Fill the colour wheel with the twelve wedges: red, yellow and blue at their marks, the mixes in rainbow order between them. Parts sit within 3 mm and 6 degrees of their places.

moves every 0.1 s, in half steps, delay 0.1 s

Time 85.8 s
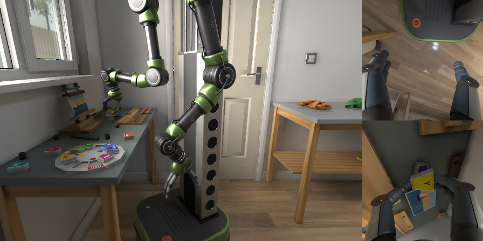C515 R384569569460591514408460500042t500470645i512529647m488529646e468513529 L501627436500600500590500544126t500575645i512426647m488426647e538508454

R503500348480494505500
R503500348478494505500
R503502348478494503500
R501502346478494501500
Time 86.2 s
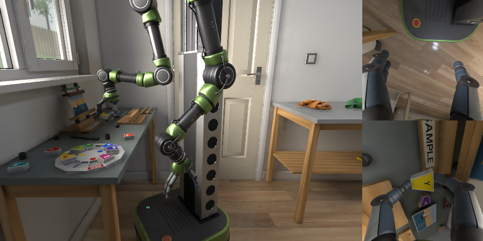C515 R385569545457590505410457501042t500470645i512529647m488529646e478512532 L501627436500600500590500544126t500575645i512426647m488426647e538508454

R501502346478494499500
R503502346478494495500
R503500346480494493500
R503500344482494491500
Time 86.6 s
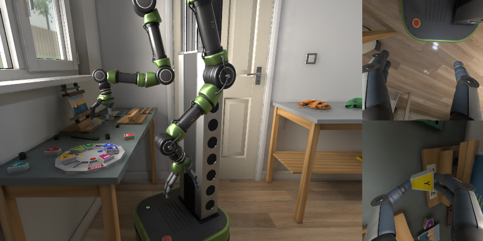C515 R385569519458590493409458504042t500470645i512529647m488529646e477512540 L501627436500600500590500544126t500575645i512426647m488426647e538508454

R503500344484496488500
R503500342486496486500
R505500342489496482500
R507500342493496482500
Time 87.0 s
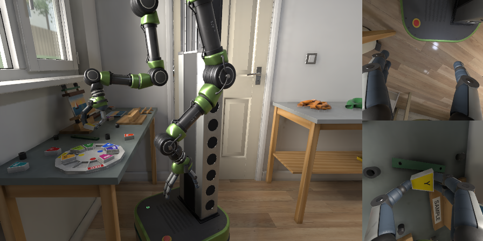C515 R386570489465592483407465505042t500470645i512529647m488529646e466514542 L501627436500600500590500544126t500575645i512426647m488426647e538508454

R509498342495496480500
R509498342499496480500
R511498342503498478500
R515498343509498478500
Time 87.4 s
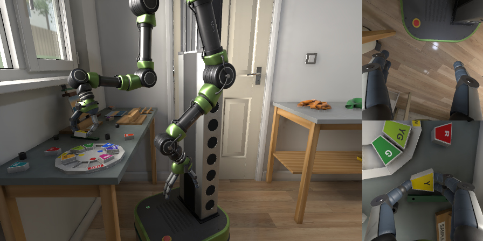C515 R388570462476595482403476503042t500470645i512529647m488529646e451515533 L501627435500600500590500544126t500575645i512426647m488426647e538508454

R517496345513498476500
R518496359517498477500
R517498385519500477500
R514504422519500481500
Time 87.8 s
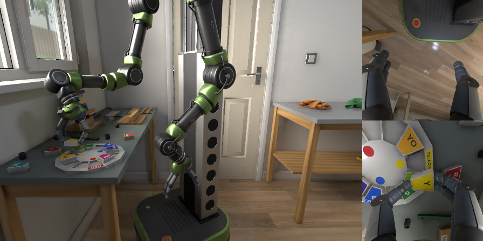C515 R391570439487599489401487501042t500470645i512529647m488529646e435510512 L501627435500600500590500544126t500575645i512426647m488426647e538508454

R507508460518500485500
R504510484
R502510498504500496500
hold
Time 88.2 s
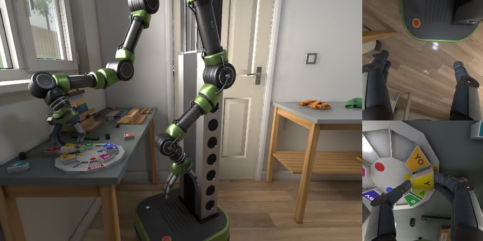C515 R393572429497600500400497501042t500470645i512529647m488529646e427503498 L501627435500600500590500544126t500575645i512426647m488426647e538508454

R500504502
hold
hold
hold
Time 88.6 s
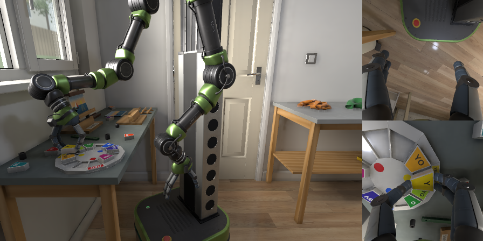C515 R393573429498600500400498501042t500470645i512529647m488529646e427503498 L501627435500600500590500544126t500575645i512426647m488426647e538508454

hold
hold
hold
R502498504
R502498506
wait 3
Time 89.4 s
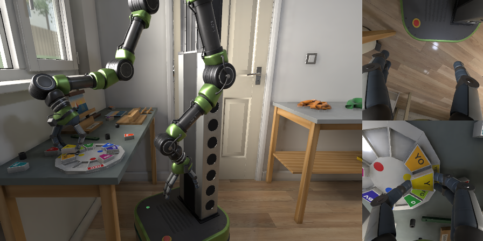C515 R393573429497600500400497501042t500470645i512529647m488529646e427503498 L501627435500600500590500544126t500575645i512426647m488426647e538508454

hold
R500504502
R500508502
R500514502
R500518502
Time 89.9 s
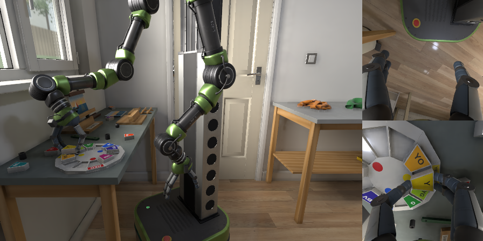C515 R393574429498600500400498501042t500470645i512529647m488529646e427503498 L501627435500600500590500544126t500575645i512426647m488426647e538508454

R500520502
R502520502
R502516502
R502512500
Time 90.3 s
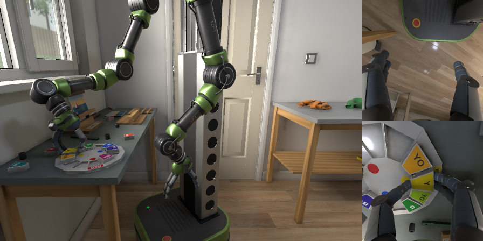C515 R393577429498600500400498500042t500470645i512529647m488529646e426503498 L501627435500600500590500544126t500575645i512426647m488426647e538508454

hold
hold
R500498502
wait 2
R500500502t500504499i500497499m500496499
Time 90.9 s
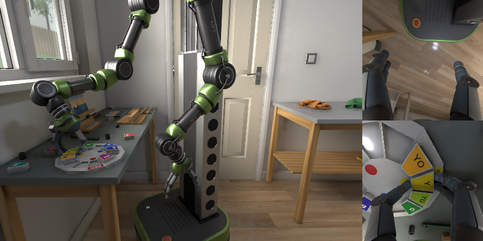C515 R393579429497600500400497501042t500470645i512529647m488529647e426502497 L501627435500600500590500544126t500575645i512426647m488426647e538508454

Rt500499500i500499500m500499500
R500502502t500498500i500502500m500502500
Rt500497500i500503500m500503500
Rt500496500i500504500m500504500
Rt500491500i500508500m500508500
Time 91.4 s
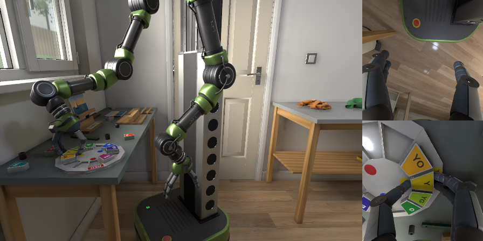C515 R393579429498600500400498501046t500468645i512531647m488531647e426502497 L501627435500600500590500544126t500575645i512426647m488426647e538508454

R502500502t500481501i500516500m500516500
Rt500471500i500522500m500522500
Rt500462497i500526500m500526500
R502498502t500468495i500520499m500520499 L500496500
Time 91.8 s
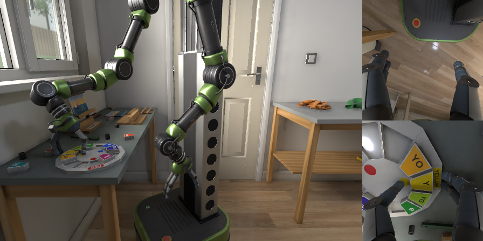C515 R393579429498600500400498501086t500446646i512549647m488549647e426502497 L501627435500600500590500544126t500575645i512426647m488426647e538508454

R502484502t500483497i500513499m500513499e498484498 L500484500e500486500
R502470502t500502501e498468496 L500470502e500470500
R502462502t500509503e498458496 L500462502e498462498
R500470502t500509503m500501500e498466496 L500470502e498470498
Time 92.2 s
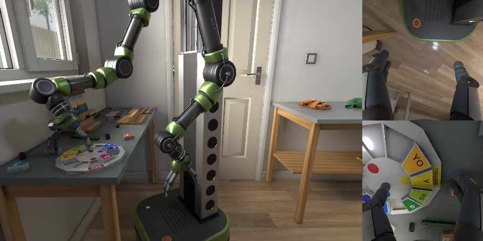C515 R393577429498600500400498501124t500424642i512565647m488565646e426500497 L501624435500600500590500544126t500575645i512426647m488426647e539506454

hold
hold
R500498500500500500500
hold
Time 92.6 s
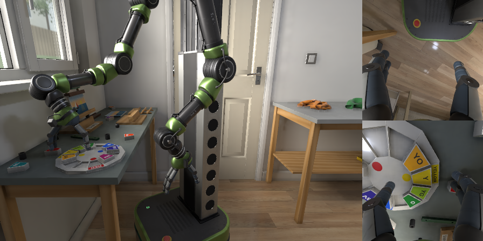C515 R393573429498600500400498500117t500432645i512566646m488566646e426496497 L501621435500600500590500544126t500575645i512426647m488426647e538502454

R502498502
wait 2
R502492510500502500500
R503486522500508500500
R508478558500524500500
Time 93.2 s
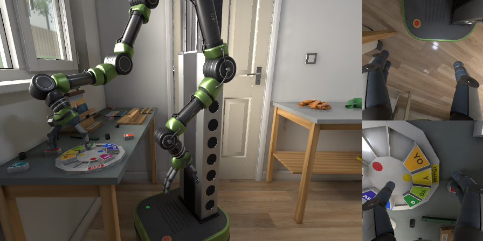C515 R393573430498600500400498501116t500432645i512566646m488566646e426496498 L501621435500600500590500544126t500575645i512426647m488426647e538502454

R511474596500540500500
R516474632500554498500
R517478652500562498500
R515486664500568498500
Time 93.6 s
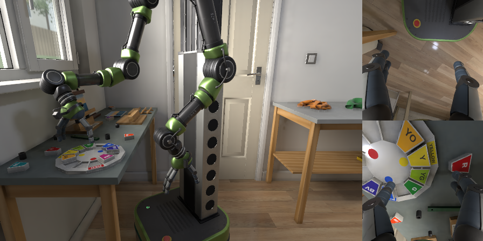C515 R394569440498600500401498516116t500432645i512566646m488566646e434504512 L501621435500600500590500544126t500575645i512426647m488426647e538502454

R513494666502570500500
R511498668502572500500 L502500500
R509500666502570500500
R505500666502570500500
